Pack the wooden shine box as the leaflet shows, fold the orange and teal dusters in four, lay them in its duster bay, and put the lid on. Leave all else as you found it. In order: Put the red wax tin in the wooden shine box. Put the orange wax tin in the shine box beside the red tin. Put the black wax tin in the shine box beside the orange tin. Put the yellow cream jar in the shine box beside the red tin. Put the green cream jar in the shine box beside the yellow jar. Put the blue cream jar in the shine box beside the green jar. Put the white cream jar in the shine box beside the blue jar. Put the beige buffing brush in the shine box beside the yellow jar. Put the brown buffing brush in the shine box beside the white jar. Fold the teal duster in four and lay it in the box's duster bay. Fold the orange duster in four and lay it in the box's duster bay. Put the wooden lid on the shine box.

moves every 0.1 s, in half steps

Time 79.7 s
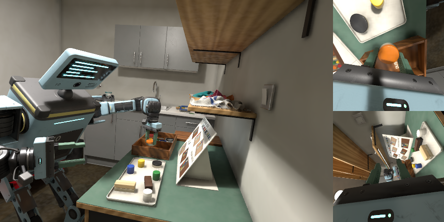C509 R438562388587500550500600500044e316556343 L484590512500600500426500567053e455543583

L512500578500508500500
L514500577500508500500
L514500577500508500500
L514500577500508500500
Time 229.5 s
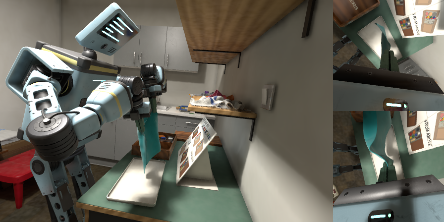C509 R477554440520591537598484486002e431540360 L487539479521597486565475428002e488505561

R497488471469504500500 L490522498499472506500
R498488473467502498500e531454506 L490522498500472503500
R498486473467502498500e530442501 L490520498500472503500
R498486476472504500500e524440501 L490518498498474504500
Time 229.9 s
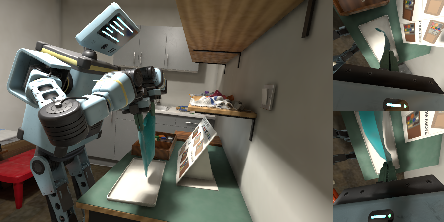C509 R477551434521597514597480488002e437530361 L485543478521597489579477443002e489507558

R498488481474504500500e520446502 L492518499498478504500
R499490486482502500500e515458503 L494514499500482503500
R500494490487500500500e510472502 L496510498500488503500
Re506486501
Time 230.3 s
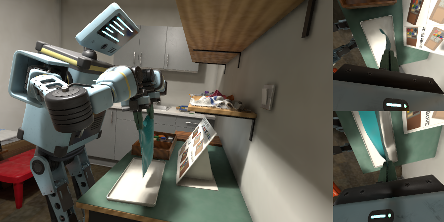C509 R477550431521598502597479490002e441521362 L484546478519598491585479453002e489509557

L499498498500498500500
hold
hold
R500500500499500498500
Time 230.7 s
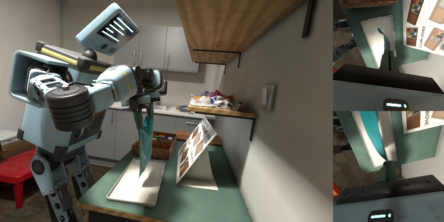C509 R477550431521598502597479489002e441520362 L484546478520598491586479453002e489509557

hold
hold
hold
hold
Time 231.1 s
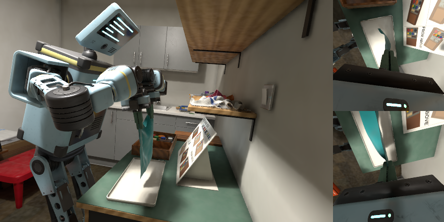C509 R477550431522598501597479490002e441520362 L484546478520598491586479453002e489509557

hold
hold
hold
hold
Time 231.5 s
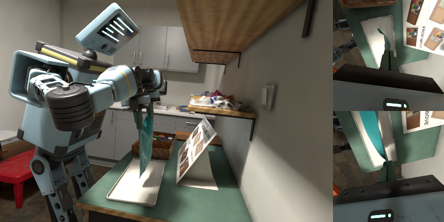C509 R477550431522598501597479490002e441520362 L484546478520598491586479453002e489509557

hold
hold
hold
hold
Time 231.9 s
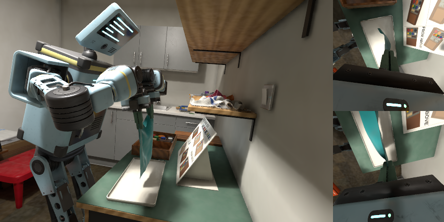C509 R477550431522598501597479490002e441520362 L484546478520598491586479453002e489509557

hold
hold
R496502498 L496504501500502500500
R489504496501500502500e492488491 L488508502501504502500
R483506496e489482486 L480512501501506502500
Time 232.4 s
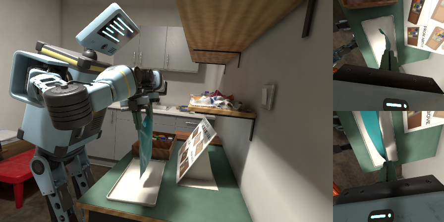C509 R475550431521598502597479489002e440520361 L482547478519598491585479451002e489509557

R479508494500500503500e486486486 L477514501501508502500
R475510495501500504500e485496489 L474516500503510503500
R475512495 L474518500503512503500
R476514496500500503500 L476518502503510503500
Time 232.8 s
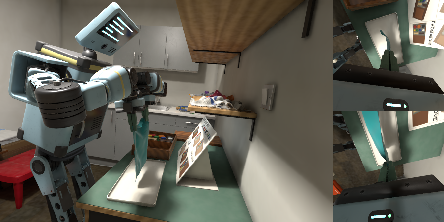C509 R470553430519598502598481489002e437518358 L477551478517598491581481444002e489511556

R477514498 L476516502501506502500
R477514501 L475518505
R477514501 L475518505
R480514501 L480516504
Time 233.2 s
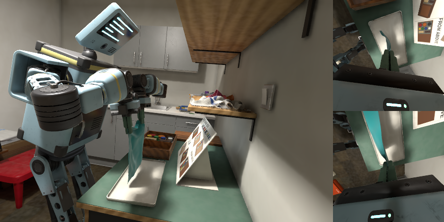C509 R465556430518598502598482489002e436520357 L471554479516598491580482443002e489513556

R483514501 L481514502
R488510502 L486510501
R491506502 L491506502
R496504501 L496504501
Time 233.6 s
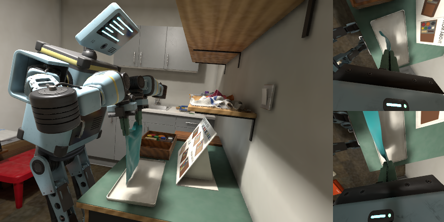C509 R463558430518598502598482489002e435521357 L469556480516598492580482443002e489515555

hold
hold
R500500500
hold
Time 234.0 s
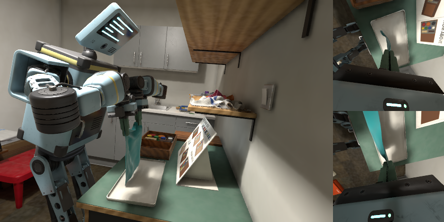C509 R463558430518598502598482489002e435521357 L469557480516598492580482443002e489515555

hold
hold
hold
hold
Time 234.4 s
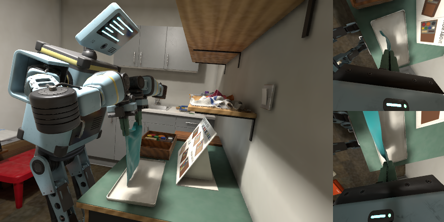C509 R463558430518598502598482489002e435521357 L469557480516598492580482443002e489515555

hold
hold
hold
hold
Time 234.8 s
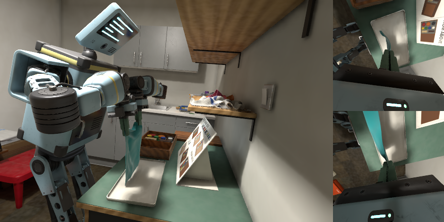C509 R463558430518598502598482489002e435521357 L469557480516598492580482443002e489515555

hold
hold
hold
hold
hold
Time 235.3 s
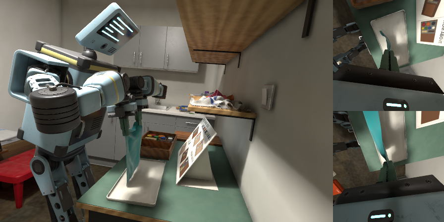C509 R463558430518598502598482489002e435521357 L469557480516598492580482443002e489515555

hold
R500508500 L500508500
R503516500 L503516500
R509524498 L510524500
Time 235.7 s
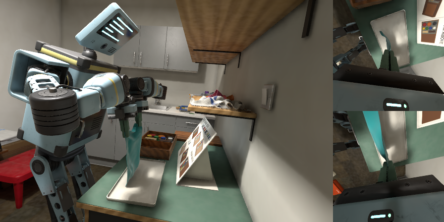C509 R463560430518598502598482489002e435522357 L469559480516598492580482443002e489516555

R517528496 L516528497
R523528497 L522528495
R527526496 L527526496
R527524496 L527524496
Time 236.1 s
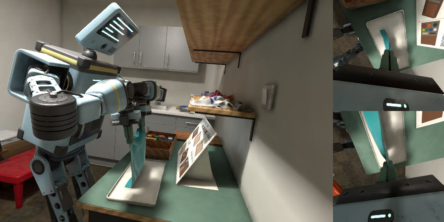C509 R468566429518598502598482489002e434525357 L474565479516598492580482443002e488519557

R527522496 L527524496
R527522496501500502500 L526524494501500502500e500504503
R526524497502500506500 L526526497501500504500
R526526497 L525524495499500506500
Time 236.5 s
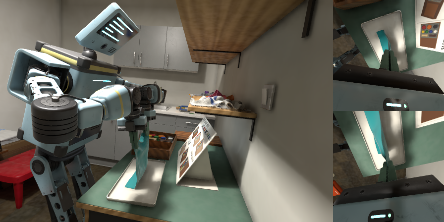C509 R474571428515599503598485489002e434528357 L480570478514599492580484443002e488521557

R527526496501500504500 L526526497499500506500
R527524496501500504500 L527526496501500504500
R526524494501500504500 L526526497501500504500
R525524495501500504500 L525524495501500504500
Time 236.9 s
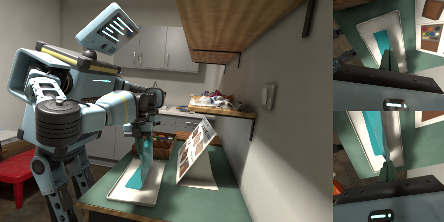C509 R479577427512599503599489489002e435530359 L486576477510599493581487443002e487524558

R526524497501500504500 L525524495501500504500
R526526497501500504500 L525526495502500506500
R526526494501500504500 L525526495501500507500
R526524494501500504500 L525524495499500506500
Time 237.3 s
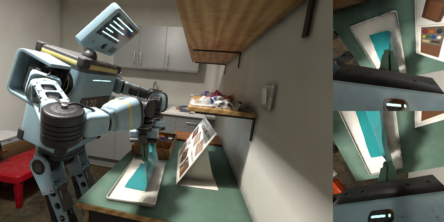C509 R485582426508600504599492489002e436532361 L491581476506600494581492443002e487527557

R526524497501500504500 L525524495501500504500
R526526497499500506500 L525526495502500506500
R525526495501500507500 L525526495501500507500
R523522497 L523522497499500506500
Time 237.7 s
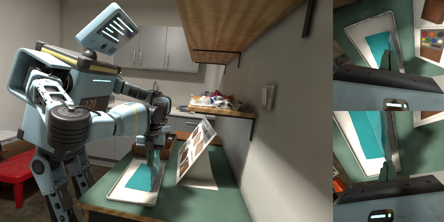C509 R490588425503600505599497489002e439534364 L496587475501600494582496442002e487529555

R519518498501500504500 L520518496501500504500
R513514497 L516514497
R509510498501500502500 L509510498
R506506498 L504506499
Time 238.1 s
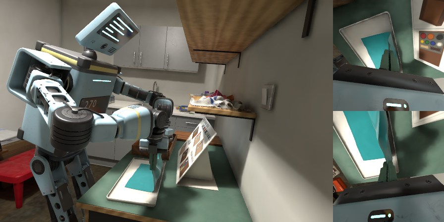C509 R493590425502600505599499489002e440535365 L499589474500600495582497442002e487530553

hold
R500500500
L500500500501500502500
R500500500500500503500
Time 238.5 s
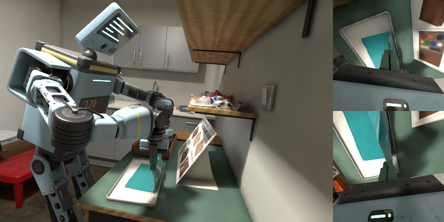C509 R493591425502600505599499489002e440535366 L499589474499600495582498442002e487530553

hold
hold
hold
R493502501499500496500 L495500507499500498500
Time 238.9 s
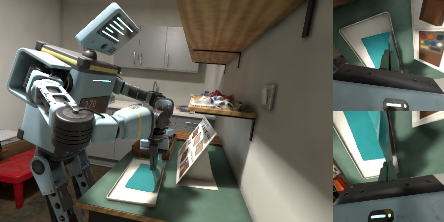C509 R493591425501600505599500489002e440535366 L499589474499600495582498442002e487530553

R487506503499502493500 L490502510498500494500
R478510505498502491500 L486504517498500491500
R474512506498502491500 L480506519500500490500
R473514504498502488500 L480510519498500488500
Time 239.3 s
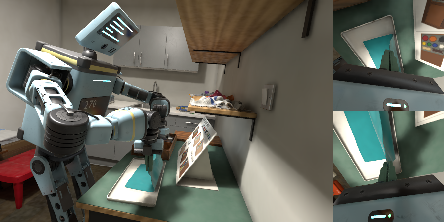C509 R488593426508600504599492488002e437536364 L496590478506600494581491442002e486531558

R473516504500502487500 L479514515497500487500
R473518504499502486500 L479516512499500486500
R477520503497502484500 L476518509497500484500
R477520503497502484500 L478520508497500484500e496506511
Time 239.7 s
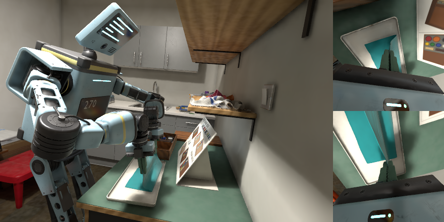C509 R483597426519598502597481487002e432539361 L491594480518598491580481443002e484533562

R477520503499502486500 L478522508497500487500
R477520503497502487500e485508491 L478520508498500488500
R480520504497502487500 L477524506498500488500
R481522502498500488500 L479524507500500487500
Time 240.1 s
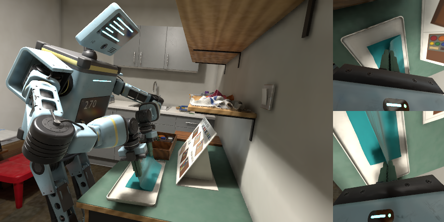C509 R478601428529596500595472486002e429541359 L487599481526596490577473443002e483536563

R480524501498500488500 L481526505500500487500
R481524502498502488500 L483528504498502488500
R483526501498502488500 L483528504498502488500
R486524501498502488500 L485526504500502490500
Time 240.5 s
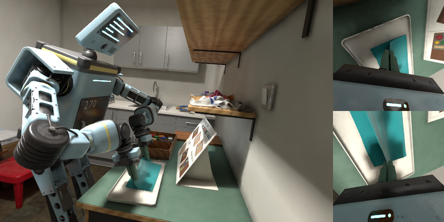C509 R474606428536593499592464486002e425545359 L483605482535593488574465443002e481541563

R487520500498502491500 L487522503500500490500
R490514500498502494500 L490516503499500493500
R493510501499500496500 L491512502499500496500
hold
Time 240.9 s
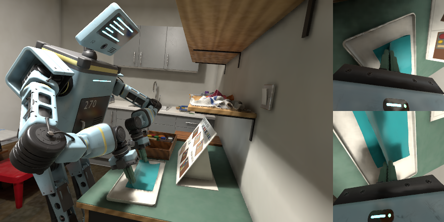C509 R473609428540591498590460486002e423548359 L481608483539591488572462443002e480544563

hold
hold
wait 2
R500498500499500498522 L501498502502500499522
L501496502
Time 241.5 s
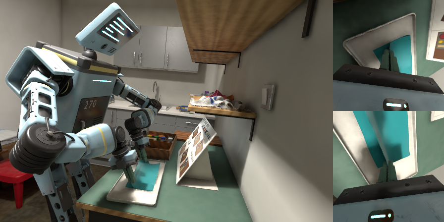C509 R473609428541591498590459486007e422548359 L481608483539591488572462443006e480544563

R500496500
hold
L500498500
hold
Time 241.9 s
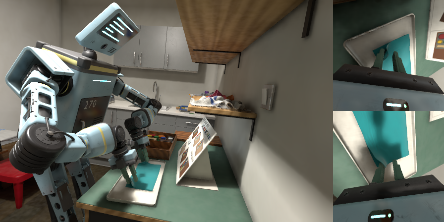C509 R473609428541591498590459486024e423548359 L481607483539591488572462442024e480544563

hold
hold
R493490501 L493492501
R486480501 L487480503
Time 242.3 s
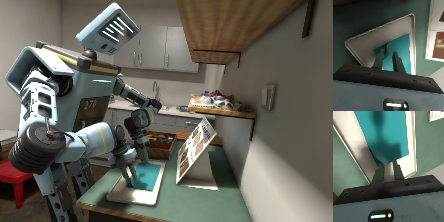C509 R472607429541591498590459486024e422547358 L480606483539591488572462442024e480544563

R479468499 L480466504e493508511
R473460499501502502503 L477460506500502500503
R479456497504506505500 L481460505501506504500
R489460493505512509507 L490462503504510507503
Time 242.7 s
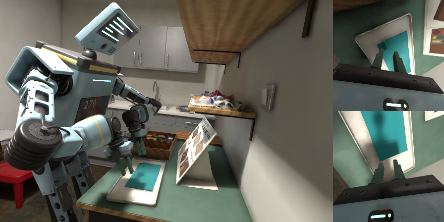C509 R467599428539592498590461482031e421545356 L476598484537592487571463440030e480543564

R500464490507518512500 L498466501506516511500
R503468487508522516504 L504470499509520514505
R507470486510526518500 L509470498510522515500
R510470484510526518504 L509470498510524515503
